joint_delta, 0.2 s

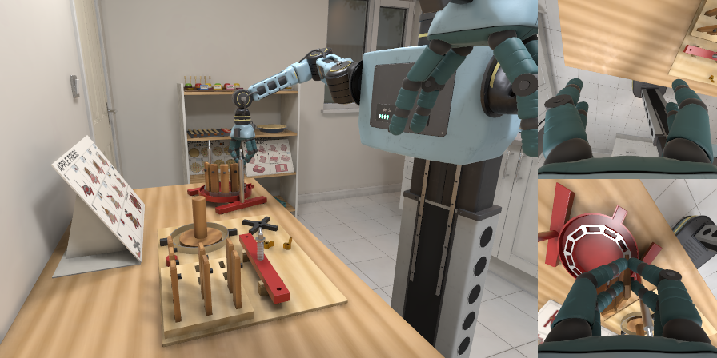R joints 62 124 -86 107 -80 67 36, 216 -592 935, 0 1 -100, -58 81 1, 0, tips 19 -6 130, 19 7 130, -19 11 131, -19 -12 131. L joints 126 66 -99 108 -68 108 -45, 409 290 1167, 0 0 -100, 0 -100 0, 112, tips 19 66 131, 19 -66 131, -19 -66 131, -19 66 131. Torso joints 721. Base. Camera 744 470 1212, -49 -82 -28, -86 51 0

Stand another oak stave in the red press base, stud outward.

R498494491496498490501500t500502499i500496498m500496498r500505498 B500500500
